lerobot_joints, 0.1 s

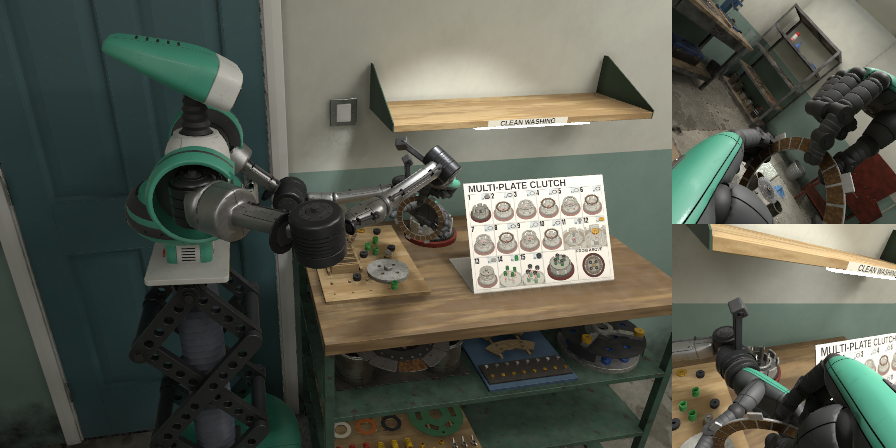R joints 93 47 -81 84 122 -56 -10, 551 -85 290, -19 42 -89, 70 70 18, 5, tips 15 33 124, 16 61 126, 6 44 72, -10 41 65, -22 40 59. L joints 46 1 -19 61 98 -71 12, 539 -92 235, -56 -83 -3, -83 56 1, 96, tips 15 20 118, 21 -116 118, 4 -111 122, -13 -117 115, -28 -106 101. Torso joints 314. Base. Camera 143 -1204 801, 15 88 -44, 99 -17 0
{"right_j1.pos": 93.3, "right_j2.pos": 47.4, "right_j3.pos": -81.3, "right_j4.pos": 83.8, "right_j5.pos": 121.6, "right_j6.pos": -55.6, "right_j7.pos": -10.2, "right_grip.pos": 5, "right_thumb_x.pos": 15.0, "right_thumb_y.pos": 32.6, "right_thumb_z.pos": 124.5, "right_index_x.pos": 16.0, "right_index_y.pos": 61.0, "right_index_z.pos": 125.6, "right_middle_x.pos": 6.3, "right_middle_y.pos": 44.4, "right_middle_z.pos": 72.3, "right_ring_x.pos": -9.8, "right_ring_y.pos": 41.2, "right_ring_z.pos": 64.9, "right_little_x.pos": -21.6, "right_little_y.pos": 39.6, "right_little_z.pos": 58.5, "left_j1.pos": 46.2, "left_j2.pos": 0.7, "left_j3.pos": -19.1, "left_j4.pos": 60.8, "left_j5.pos": 97.5, "left_j6.pos": -71.2, "left_j7.pos": 12.1, "left_grip.pos": 100, "left_thumb_x.pos": 15.0, "left_thumb_y.pos": 20.0, "left_thumb_z.pos": 118.3, "left_index_x.pos": 21.2, "left_index_y.pos": -116.4, "left_index_z.pos": 117.8, "left_middle_x.pos": 4.0, "left_middle_y.pos": -111.3, "left_middle_z.pos": 122.0, "left_ring_x.pos": -12.8, "left_ring_y.pos": -117.3, "left_ring_z.pos": 115.2, "left_little_x.pos": -27.9, "left_little_y.pos": -106.4, "left_little_z.pos": 100.8, "t1.pos": 314.2, "forward.pos": 0.0, "left.pos": 0.0, "turn_left.pos": 0.0}

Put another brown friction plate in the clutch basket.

{"right_j1.pos": 94.0, "right_j2.pos": 47.1, "right_j3.pos": -80.9, "right_j4.pos": 83.4, "right_j5.pos": 121.7, "right_j6.pos": -56.5, "right_j7.pos": -9.6, "right_grip.pos": 6, "right_thumb_x.pos": 15.7, "right_thumb_y.pos": 32.0, "right_thumb_z.pos": 124.4, "right_index_x.pos": 15.9, "right_index_y.pos": 60.6, "right_index_z.pos": 125.6, "right_middle_x.pos": 6.3, "right_middle_y.pos": 44.8, "right_middle_z.pos": 73.1, "right_ring_x.pos": -9.8, "right_ring_y.pos": 40.3, "right_ring_z.pos": 65.2, "right_little_x.pos": -21.5, "right_little_y.pos": 39.5, "right_little_z.pos": 58.3, "left_j1.pos": 46.1, "left_j2.pos": 0.7, "left_j3.pos": -19.1, "left_j4.pos": 60.8, "left_j5.pos": 97.5, "left_j6.pos": -71.2, "left_j7.pos": 12.2, "left_grip.pos": 100, "left_thumb_x.pos": 14.4, "left_thumb_y.pos": 16.5, "left_thumb_z.pos": 119.5, "left_index_x.pos": 21.1, "left_index_y.pos": -110.3, "left_index_z.pos": 120.5, "left_middle_x.pos": 4.0, "left_middle_y.pos": -110.5, "left_middle_z.pos": 122.2, "left_ring_x.pos": -11.9, "left_ring_y.pos": -114.6, "left_ring_z.pos": 116.2, "left_little_x.pos": -27.9, "left_little_y.pos": -106.4, "left_little_z.pos": 100.8, "t1.pos": 314.2, "forward.pos": 0.0, "left.pos": 0.0, "turn_left.pos": 0.0}
